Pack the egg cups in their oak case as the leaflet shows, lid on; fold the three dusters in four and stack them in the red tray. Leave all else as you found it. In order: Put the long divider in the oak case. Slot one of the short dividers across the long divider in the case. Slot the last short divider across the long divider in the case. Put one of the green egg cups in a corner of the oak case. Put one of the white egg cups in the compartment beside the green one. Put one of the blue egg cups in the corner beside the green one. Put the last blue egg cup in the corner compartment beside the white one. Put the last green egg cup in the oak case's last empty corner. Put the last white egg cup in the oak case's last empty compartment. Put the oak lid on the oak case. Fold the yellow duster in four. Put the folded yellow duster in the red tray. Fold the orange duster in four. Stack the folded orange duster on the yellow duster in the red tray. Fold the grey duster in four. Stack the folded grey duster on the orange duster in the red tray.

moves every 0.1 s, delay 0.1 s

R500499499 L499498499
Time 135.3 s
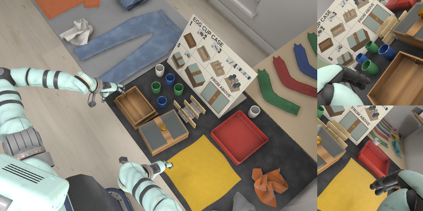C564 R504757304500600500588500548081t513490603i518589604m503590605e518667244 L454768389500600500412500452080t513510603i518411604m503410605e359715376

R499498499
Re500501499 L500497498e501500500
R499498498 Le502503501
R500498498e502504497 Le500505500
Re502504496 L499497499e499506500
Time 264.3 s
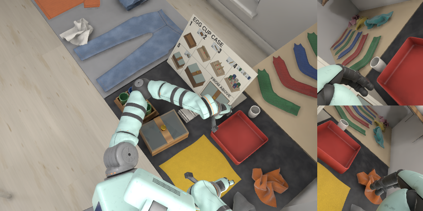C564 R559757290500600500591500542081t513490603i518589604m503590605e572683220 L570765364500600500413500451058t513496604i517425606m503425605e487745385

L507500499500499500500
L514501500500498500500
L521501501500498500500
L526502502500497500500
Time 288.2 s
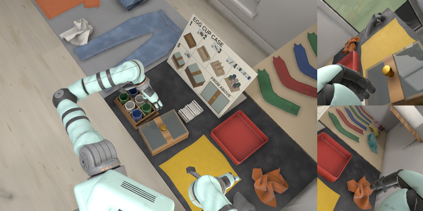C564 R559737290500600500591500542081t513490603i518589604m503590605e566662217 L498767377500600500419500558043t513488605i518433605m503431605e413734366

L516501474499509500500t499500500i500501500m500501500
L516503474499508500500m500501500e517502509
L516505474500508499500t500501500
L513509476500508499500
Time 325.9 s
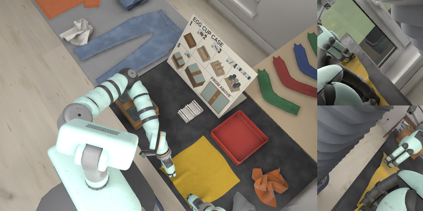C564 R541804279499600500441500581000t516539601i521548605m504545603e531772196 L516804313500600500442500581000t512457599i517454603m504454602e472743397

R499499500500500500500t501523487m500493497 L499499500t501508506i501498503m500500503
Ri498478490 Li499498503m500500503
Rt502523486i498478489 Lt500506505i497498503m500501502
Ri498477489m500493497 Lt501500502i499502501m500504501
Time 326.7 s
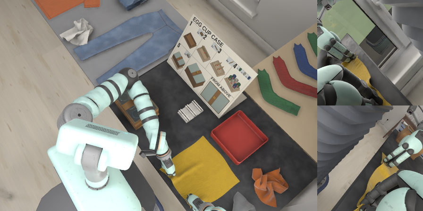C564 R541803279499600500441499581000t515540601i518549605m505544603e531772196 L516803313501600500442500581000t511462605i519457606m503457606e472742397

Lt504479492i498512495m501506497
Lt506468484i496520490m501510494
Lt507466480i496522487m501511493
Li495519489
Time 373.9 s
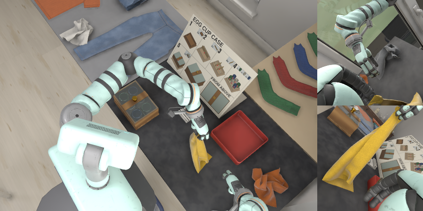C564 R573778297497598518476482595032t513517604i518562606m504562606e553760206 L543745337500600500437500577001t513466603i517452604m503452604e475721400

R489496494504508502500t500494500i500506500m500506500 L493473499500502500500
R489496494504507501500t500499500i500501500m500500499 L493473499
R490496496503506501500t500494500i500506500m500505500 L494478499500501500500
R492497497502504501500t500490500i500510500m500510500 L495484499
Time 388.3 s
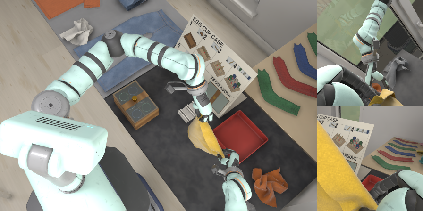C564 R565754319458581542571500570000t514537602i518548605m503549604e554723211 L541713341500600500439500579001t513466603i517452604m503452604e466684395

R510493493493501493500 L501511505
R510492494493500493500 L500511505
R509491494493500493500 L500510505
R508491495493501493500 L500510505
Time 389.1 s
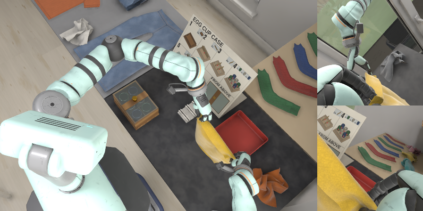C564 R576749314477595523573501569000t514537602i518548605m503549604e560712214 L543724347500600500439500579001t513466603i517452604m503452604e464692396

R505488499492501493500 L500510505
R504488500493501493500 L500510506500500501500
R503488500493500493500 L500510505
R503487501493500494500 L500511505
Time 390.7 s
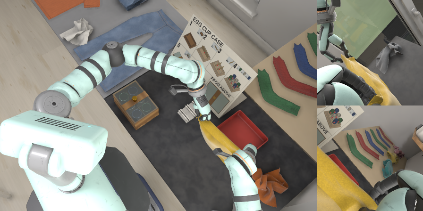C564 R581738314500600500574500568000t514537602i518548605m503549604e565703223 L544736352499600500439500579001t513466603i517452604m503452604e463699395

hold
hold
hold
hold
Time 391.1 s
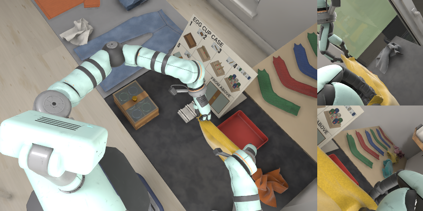C564 R581738314500600500574500568000t514537602i518548605m503549604e565703223 L544736352499600500439500579001t513466603i517452604m503452604e464699395

hold
hold
hold
R504504505 L503501503
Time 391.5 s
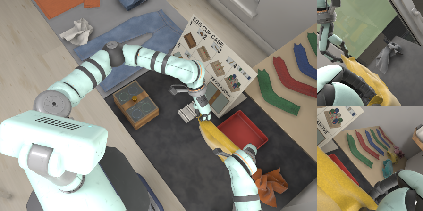C564 R581738314500600500574500568000t514537602i518548605m503549604e565703223 L544736352499600500439500579001t513466603i517452604m503452604e464699395

R509511510 L507503507
R511517512 L509506508
R510521511 L509509507500500499500
R506523507 L504511504
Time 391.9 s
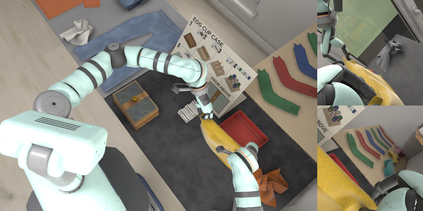C564 R584743317500600500574501568000t514537602i518548605m503549604e565706227 L547738354499600500439500579001t513466603i517452604m503452604e465700394

R500522501 L498513500
R492521495 L491515494
R485520490 L485517489
R481520486 L481520486
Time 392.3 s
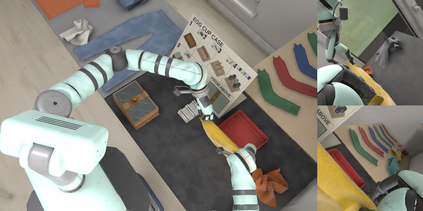C564 R584755318500600500574500568000t514537602i518548605m503549604e562713226 L546745354500600500439500579001t513466603i517452604m503452604e463705393

R479520485 L479522485
R480520486 L479522486
R482520488 L481521487500500500500
R484520489 L483521488
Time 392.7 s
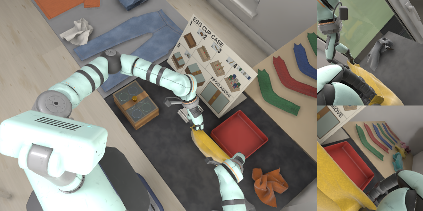C564 R577763312500600500574500568000t514537602i518548605m503549604e560718221 L539754348500600500439500579001t513466603i517452604m503452604e459710394

R486520490 L483521488
R487519490 L483522488
R487518490 L484522488
R486518491 L484522488
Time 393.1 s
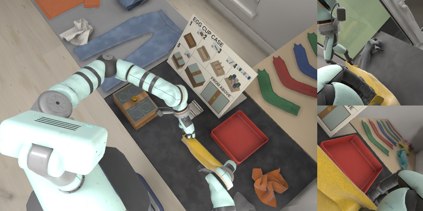C564 R571773308500600500574500568000t514537602i518548605m503549604e556723217 L532764343500600500439500579001t513466603i517452604m503452604e454716394

R487518492 L484522488
R487517491 L484522489
R487516491 L484522489
R487515491 L484521489
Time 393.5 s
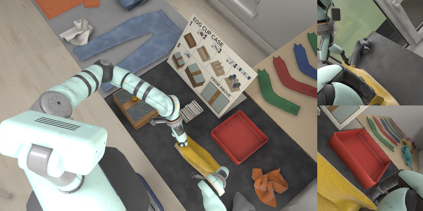C564 R565782303500600500574500568000t514537602i518548605m503549604e551728213 L525776337500600500439500579001t513466603i517452604m503452604e448725391

R487514491 L483521489
R486514491 L483521488
R486513491 L484522488
R486512491 L484522488
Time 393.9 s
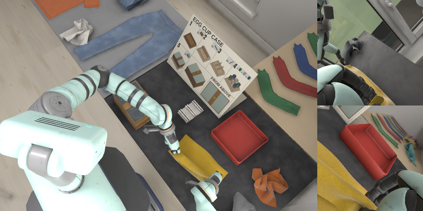C564 R560788300500600500574500568000t514537602i518548605m503549604e548731210 L519785333500600500439500579001t513466603i517452604m503452604e444730389

R486512491 L483521488
R486511491 L483521488
R487510491e494503494 L484520489
R489507493 L487515491
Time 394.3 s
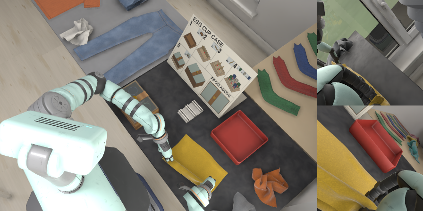C564 R554794296500600500574500568000t514537602i518548605m503549604e544734207 L512795327500600500439500579001t513466603i517452604m503452604e439736386

R493504495 L491510494
R496502497 L495505497
L498501499
hold
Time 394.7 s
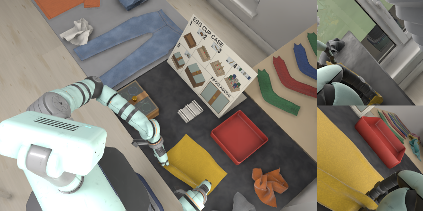C564 R551797293500600500574500568000t514537602i518548605m503548604e542735205 L508800324500600500439500579001t513466603i517452604m503452604e437739383

hold
R499498500
hold
R498498499 L498498499500501500500
R496496498 L495496498500502500500
R493495496 L493495497500503500500
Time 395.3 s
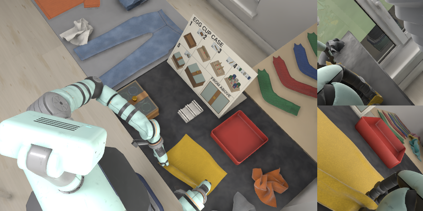C564 R551797293500600500574500568000t514537602i518548605m503548604e542735205 L508800324500600500440500580001t513466603i517452604m503452604e437739383

R490495494500501500500 L491495496500504500500
R489496494 L490495495500505500500
R489497493 L490497494500505500500
R489498494 L489498494500504500500
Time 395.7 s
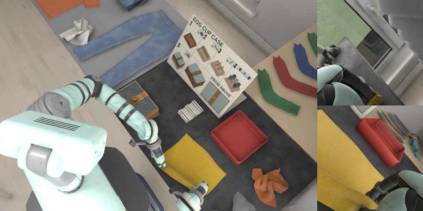C564 R547795291500600500574500567000t514537602i518548605m503548604e540735203 L504799323500600500444500583001t513466603i517452604m503452604e436738385

R490501494 L489499494500503501500
R490502494 L489501494500503501500
R489503494 L489502494500503500500
R490504494 L491503495
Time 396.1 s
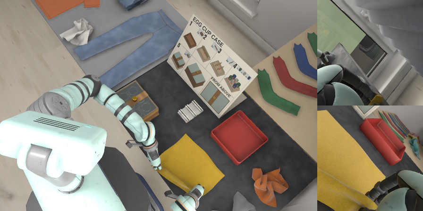C564 R543796289500600500574500567000t514537602i518548605m503548604e538736201 L500799320500600500449500586001t514466603i517452604m503452604e435738385

R493503496 L493503496500501500500
R495502498 L495501497500501500500
hold
hold
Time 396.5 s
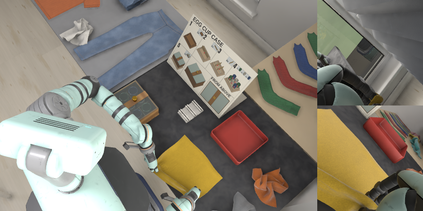C564 R540798287500600500574500567000t514537602i518548605m503548604e536737199 L497800318500600500451500587001t514466603i517452604m503452604e433739384

hold
hold
R500500500
R501501500e504498502 Lt500494498i501505498m500501500
R502503501 L498500500t500504501i501498500m500496501
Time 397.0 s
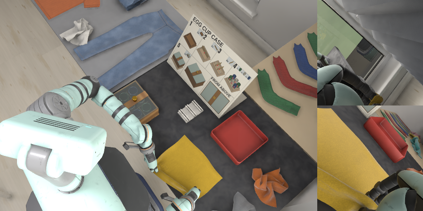C564 R540798287500600500574500567000t514537602i518548605m503548604e536737200 L497800318500600500451500587001t514466603i517452604m503452604e433739384

R502504502501499499500 L498500501t499508502i501496501m500495501
R502504502 L498500502t499515502i500490501m500489501
R502504501 L498500502t499508501i500496501m500497501
R502504501 L497500502t500508500i500493500m500494500
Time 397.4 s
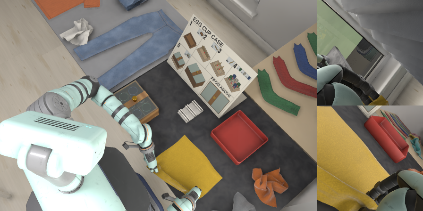C564 R541801288501600501574499568000t514537602i518548605m503548604e537737200 L497801319500600500451500587020t513477605i518444605m503444605e432739384

R502503502501500499500 Lt500502500i500499500m500499500
R502502502 L498500501t500507500i500493500m500494500
R501501501 L498500502t500502500i500498500m500498500
R500500500 L498500502t500507500i500494500m500494500
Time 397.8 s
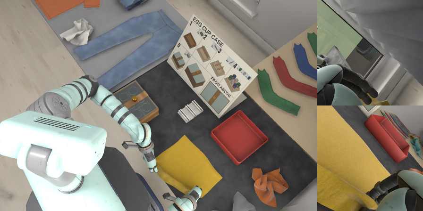C564 R543803289501600501574498568000t515537602i518548605m503548604e536738201 L496801320500600500451500587029t513481604i518440605m503440605e432739385

L498498502t500502500i500499500m500498500
L498491501t500507500i500494500m500493500
L498482501500499500500i500495500
L501476503500494500500e495496505
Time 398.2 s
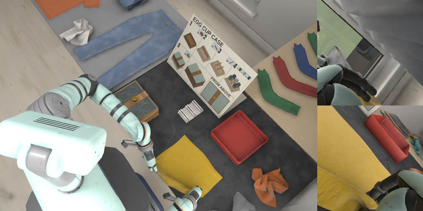C564 R543803289501600501574498568000t515537602i518548605m503548604e536738201 L495798320500600500450500587040t512487604i518435606m503434605e431737386

L506473505500489500500e494497503
L512473508500486500500
L515477509500486500500
L510486506500491499500
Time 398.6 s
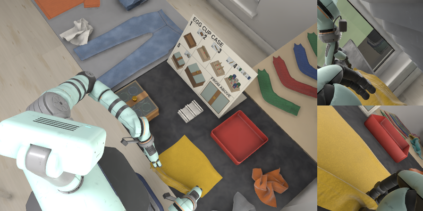C564 R542803289502600501574498568000t515537602i518548605m503548604e536738201 L500787324500600500435500576043t512489604i518433605m503432605e430736388

hold
L500499500
L499499499500500500500
L499499499
hold
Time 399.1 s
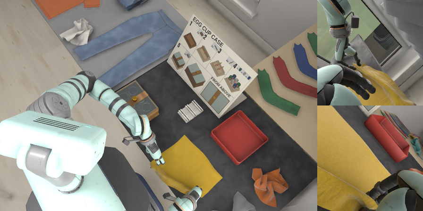C564 R543803289501600501574498568000t515537602i518548605m503548604e536738201 L501786324500600500433500574043t512489604i518433605m503432605e430736388

hold
L500499500
hold
R500500500
hold
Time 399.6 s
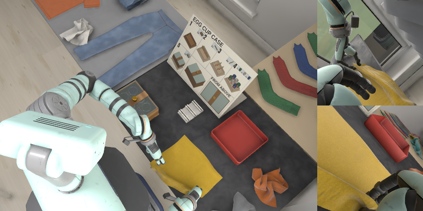C564 R543803289501600501574498568000t515537602i518548605m503548604e536738201 L501786324500600500433500574043t512489604i518433605m503432605e430736388

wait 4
R498499500
hold
hold
R499500500
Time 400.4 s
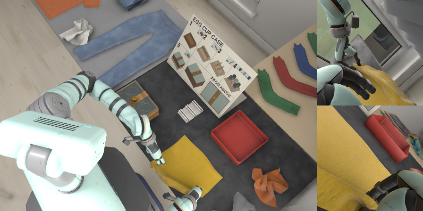C564 R542803289501600502574498568000t515537602i518548605m503548604e536738201 L501786324500600500433500574043t512489604i518433605m503432605e430736388

R498499499t500506498i499493498m501499500
R497498498t499497501i499500500m501502501
R497498497t498487502i499507500m500507501
R497499497t498490502i500504500m500504501 L499499499
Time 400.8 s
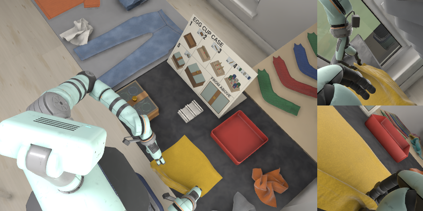C564 R542803288501600501574498568000t514536602i518548605m504549604e536738201 L501786324500600500433500574043t512489604i518433605m503432605e430736388

R497499498t499487502i500509501m500508501
R497499498t500495501i500503501m500502501
R497498498t500492500i500507500m500507500
R497498498t500499500i500501500m500501500
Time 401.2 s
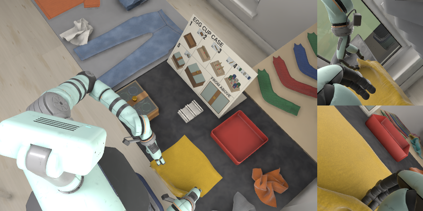C564 R541803287502600501574498568020t513523605i518556606m504556606e535738200 L501786324500600500433500574043t512489604i518433605m503432605e430736388

R497499498t500494500i500506500m500506500
R497499498t500499500i500501500m500501500
R497499498t500493500i500507500m500506500
R497499498t500499500i500501500m500501500
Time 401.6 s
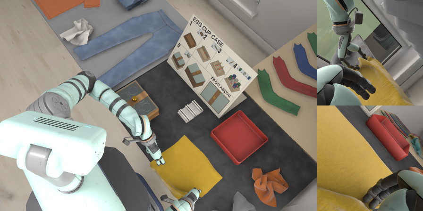C564 R540803287501600502574498568029t513519605i518560606m504560606e535738199 L501786324500600500433500574043t512489604i518433605m503432605e430736388

R497498498t500494500i500506500m500506500
R497498497t500499500i500501500m500501500
R497499497t500493500i500506500m500506500
R497499498t500498500i500501500m500501500
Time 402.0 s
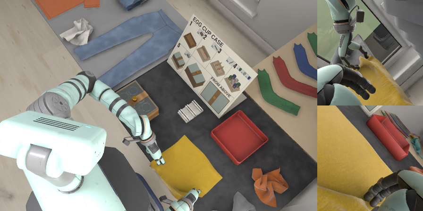C564 R539803286501600501574498568037t512515605i518564606m504565606e534738198 L501786324500600500433500574043t512489604i518433605m503432605e430736388

R497499498t500494500i500506500m500506500
R497499498t500492500i500508500m500508500
hold
hold
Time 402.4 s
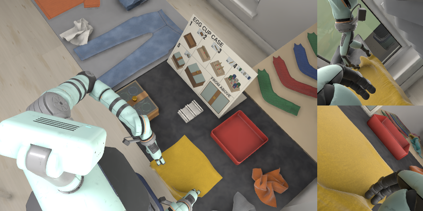C564 R538803285502600501574498568049t512509605i518570606m503570606e533738198 L501786324500600500433500574043t512489604i518433605m503432605e430736388

hold
hold
hold
R499494500500501499500 L500499501500496500500
R499490500501502499500t500501500i500499500 L502499502500492500500
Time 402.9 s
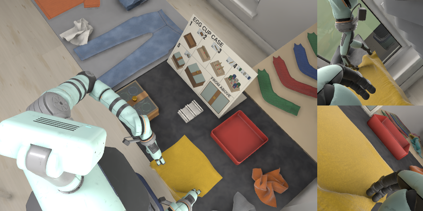C564 R538803285502600501574498567058t512504605i518574606m503574606e533738197 L501786324500600500432500573043t512489604i518433605m503432605e430736387

R499488499501503499500t501504500m500498500 L503499502500488500500
R500487499500504499500t501509500i500496500m500497499 L503500502500485499500
R503487501500504499500t500501500i500500499m500498500 L504500502500484499500
R505487503t500502500i500499500m500498500 L504499503500484499500
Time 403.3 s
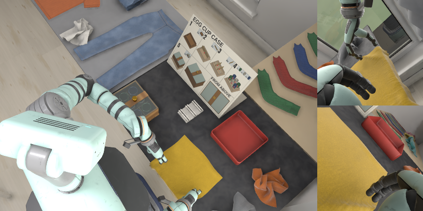C564 R538798285503600502577496564053t513508605i518573606m503573605e532738197 L503787325500600500421500561043t512489604i518433605m503432605e427739385

R508488505t500498500i500499500 L504499503500484499500
R510488506t500501500i500497500m500497500 L504500503501483499500
R511489506t500504500i500497500m500499500 L504500502501483500500
R512489506t500501500i500499500m500498500e511495505 L504500503500484500500m500501500
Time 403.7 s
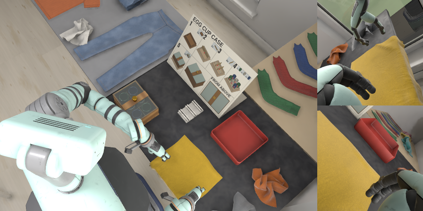C564 R542793287503600502578496563050t513509605i518571605m504571605e534738198 L505787327501600500408501539043t512489604i518433605m503432605e423745379

R512490505t500501500i500498500e511494505 L504500503500484499500
R511490505t500507499i500494499m500496499e509495505 L504499502501484499500
R508492504t500501500i500499500m500499500e507496504 L503499502501484499500
R506494503t500507499i500496500m500497500 L503500503500484499500
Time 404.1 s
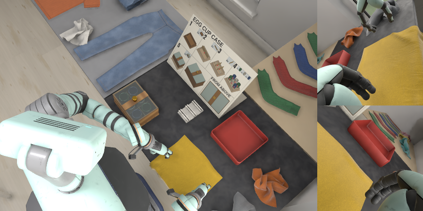C564 R548789290503600502578496563041t513513604i518566605m504568605e539735201 L507787328501600500401501513043t512489604i518433605m503433605e421752369

Rt500498500i500501500m500499500 L504500503500484499500
R500498501m500499500 L504499503501483499500t500499500
Ri500501500 L504499502501484500500
L504499502500484500500
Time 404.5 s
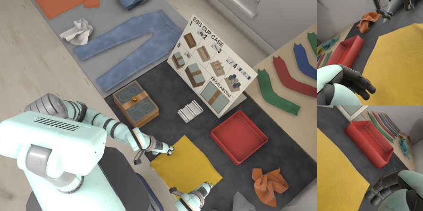C564 R549788290503600502578496563040t513514604i518566605m504566605e540735201 L509788329502600501400502490043t512489604i518433605m503433605e420756361

L504500502500484499500
L504500502501484499500
L504499503501484499500
L503499503501484499500i500501500
